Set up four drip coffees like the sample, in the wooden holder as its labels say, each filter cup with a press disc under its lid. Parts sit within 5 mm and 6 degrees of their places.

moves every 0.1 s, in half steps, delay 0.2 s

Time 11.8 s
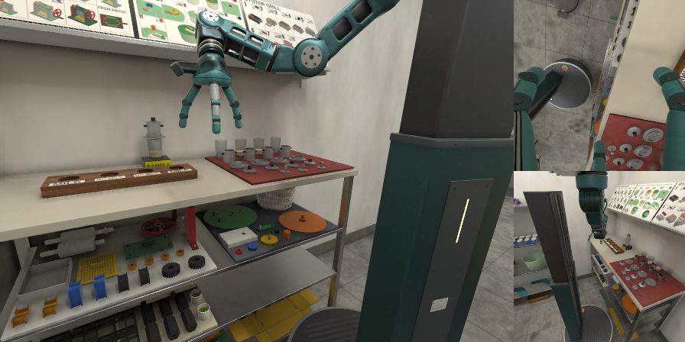C516 R474515408500600500475500597148t500416653i573542653m427542653e534473427

hold
R500500502500502500500
R500498508498508502500
R500492520496520502500
R503488532494534504500
R507484542490544506500
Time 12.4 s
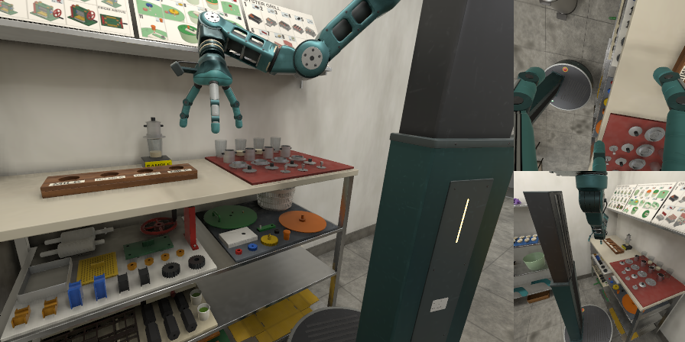C516 R474515409499600499479501598148t500416653i573542653m427542653e535474428

R513478546484550506500
R519472548480556506500
R523466544478556504500
R527462538476552504500
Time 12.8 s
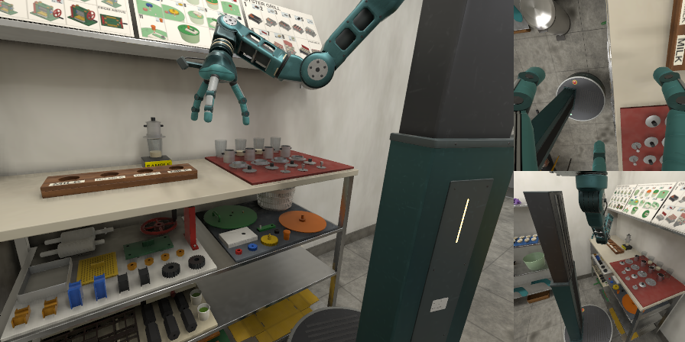C516 R476511418494599491513510599148t500416653i573542653m427542653e541479434

R529462531476546504500
R528464523478538504500
R524470516482530504500
R516480510488520502500
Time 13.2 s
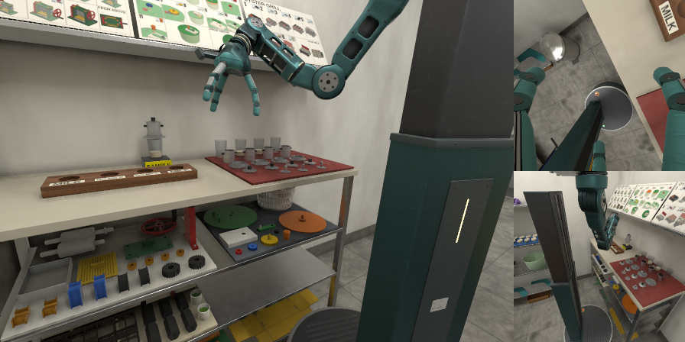C516 R481502425484596477547528584148t500416653i573542653m427542653e552486439

hold
R500498500
R500500500500500500500
R500500500
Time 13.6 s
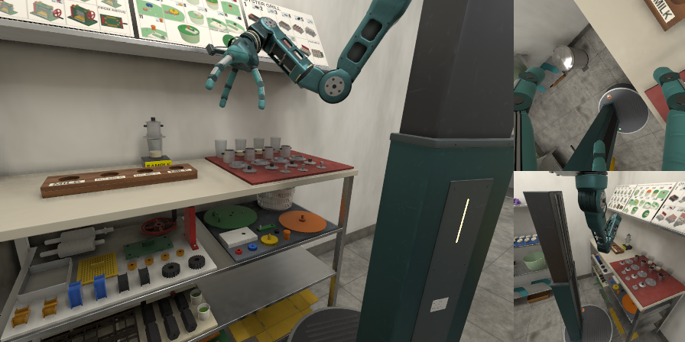C516 R484499427479594473557534575148t500416653i573542653m427542653e558489440

hold
R500502500
R500510500e500510500
R500522500e500522500
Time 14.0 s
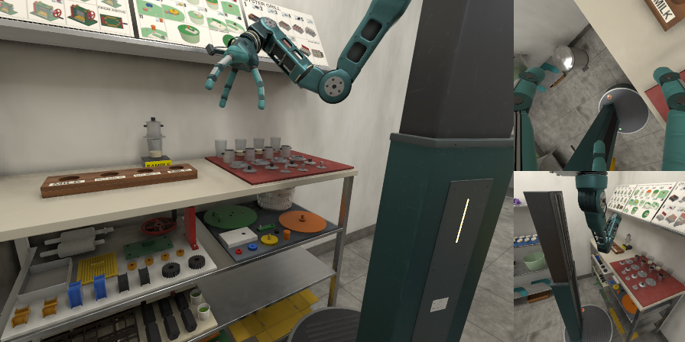C516 R484499427479594472557534575148t500416653i573542653m427542653e558489440

R500532500e498534500
R500540500e500540500
R500550500e504544498
R500552500e506544498
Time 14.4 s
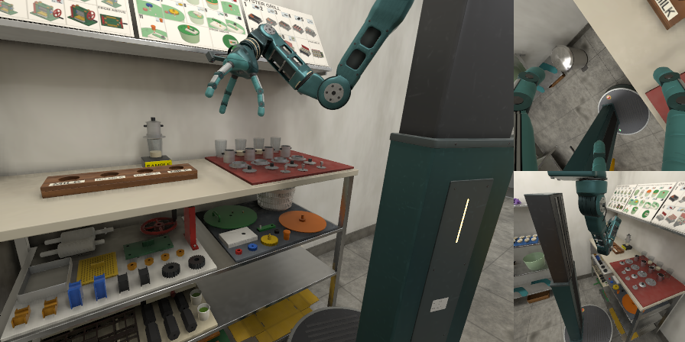C516 R484504427479594473557534575148t500416653i573542653m427542653e558493440

R502544500e502542500
R500540500e500542500
R500540500e500542500
R500542500e500542500
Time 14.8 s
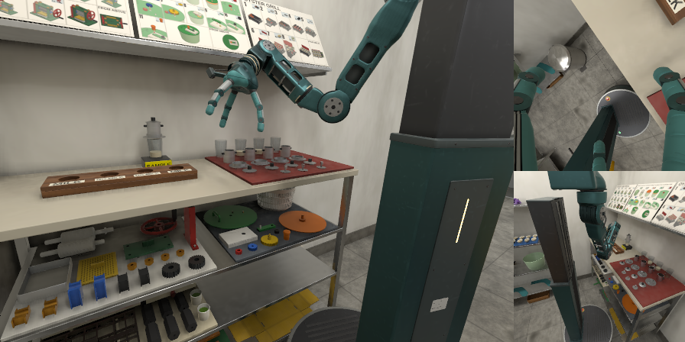C516 R484515427479594472557534575148t500416653i573542653m427542653e559502440

R500542500e500542500
R500540500e500540500
R500540500e500540500
R500538500e498540500
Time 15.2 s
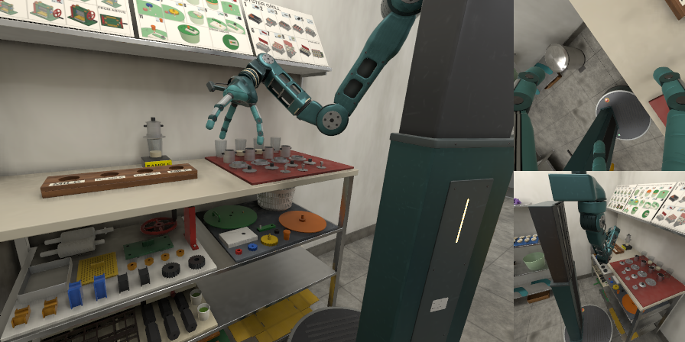C516 R484524427479594473557534575148t500416653i573542653m427542653e559512440

R500542500e500542500
R500542500e500542500
R502542500e500542500
R500540500e500542500
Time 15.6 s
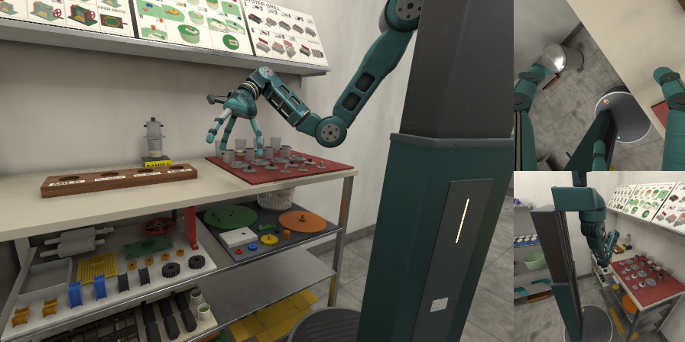C516 R484533427479594473557534575148t500416653i573542653m427542653e558520440

R500540500e500542500
R500540500e498540500
R500538500e498540500
R500530500e494538502
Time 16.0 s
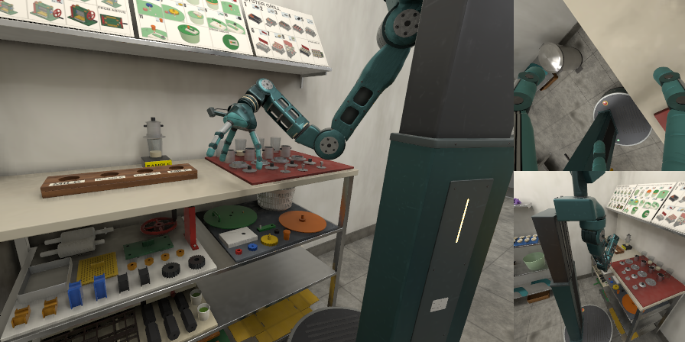C516 R484542427479594473557534575148t500416653i573542653m427542653e559530440

R500520500e494528502
hold
hold
hold
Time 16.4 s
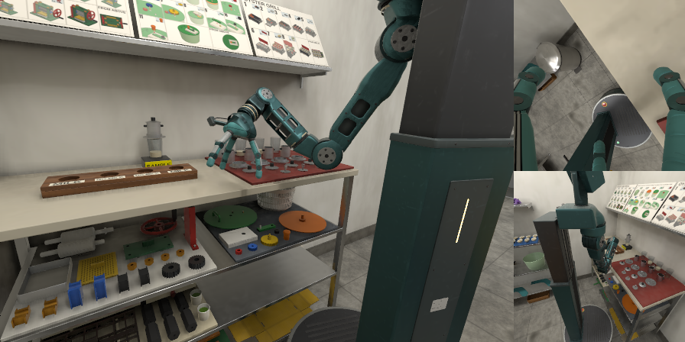C516 R484548427479594473557534575148t500416653i573542653m427542653e558538440

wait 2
B500500501
B500500505
B500500511
B500500518
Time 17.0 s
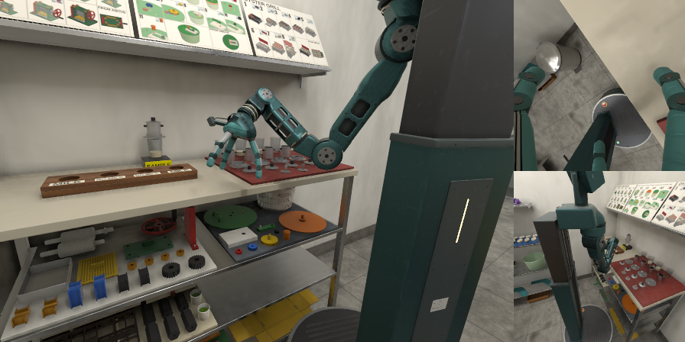C516 R484548427479594473557534575148t500416653i573542653m427542653e558538440

B500500523
B500500529
B500500535
B500500541
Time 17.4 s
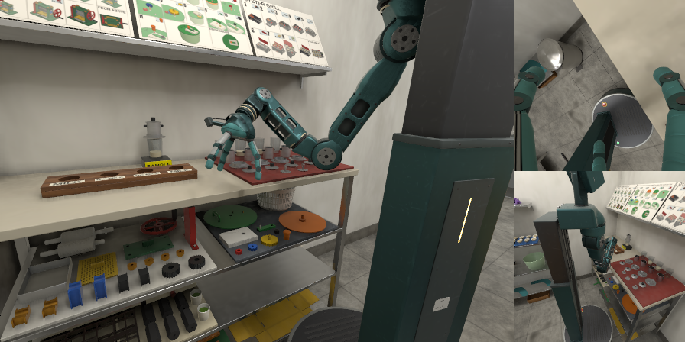C516 R483548421481594472553534578148t500416653i573542653m427542653e556538438

B500500545
R500500498 B500500550
B500500555
B500500560
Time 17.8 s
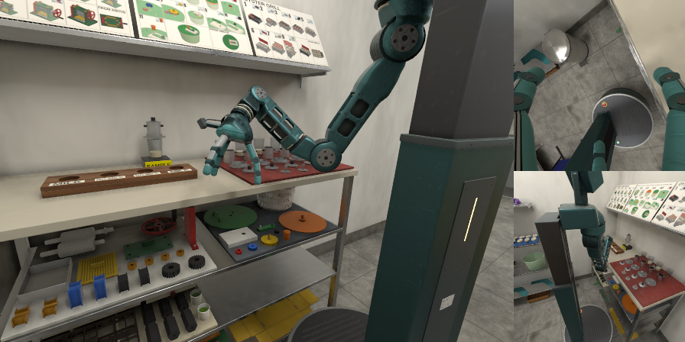C516 R483548407484594469543534583148t500416653i573542653m427542653e553538433

B500500565
B500500568
B500500572
B500500575
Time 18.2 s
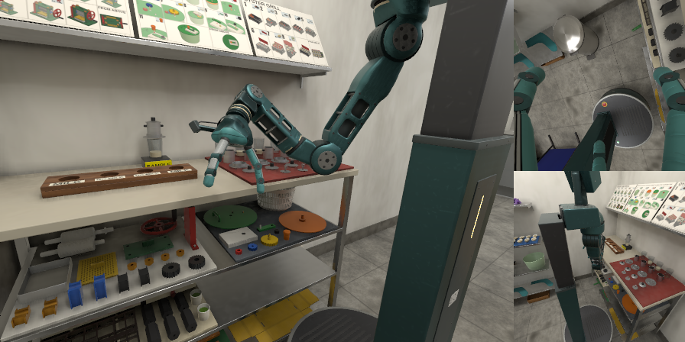C516 R485548386490594467528534590148t500416653i573542653m427542653e550538424

B500500578
B500500579
B500500582
R502500500 B500500584
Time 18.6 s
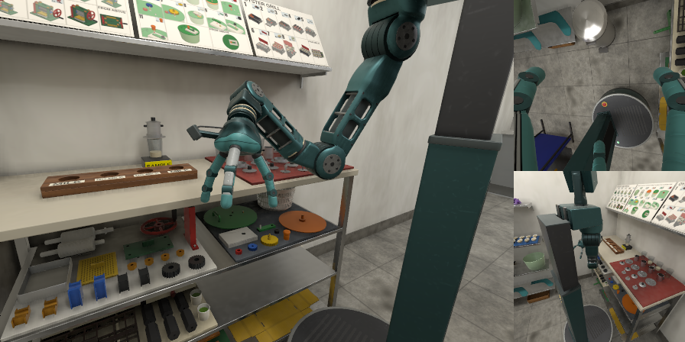C516 R494548361498594466507534594148t500416653i573542653m427542653e548538413

B500500585
B500500585
R500500500 B500500586
B500500586
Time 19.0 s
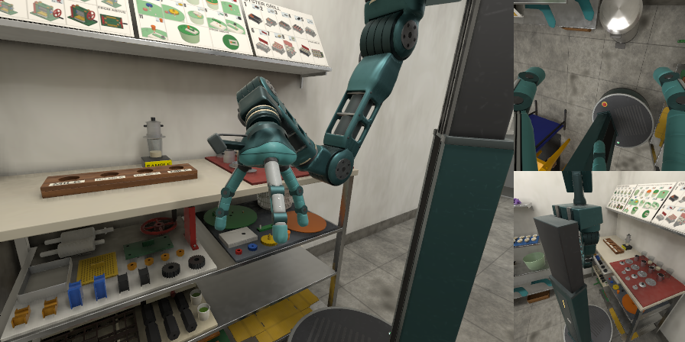C516 R509548337506594466484534592148t500416653i573542653m427542653e549538400

B500500586
B500500585
B500500583
B500500580
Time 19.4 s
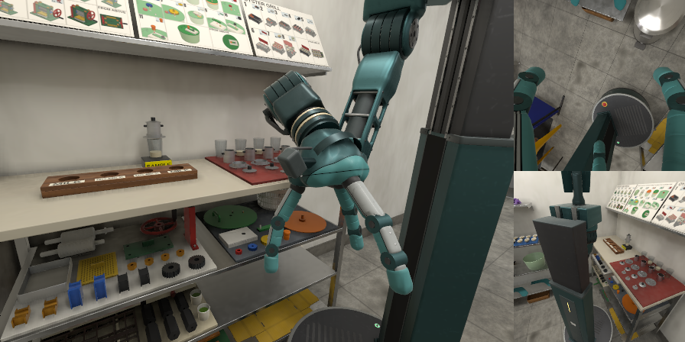C516 R531548316515594469460534585148t500416653i573542653m427542653e553538387

B500500578
B500500576
B500500573
B500500569
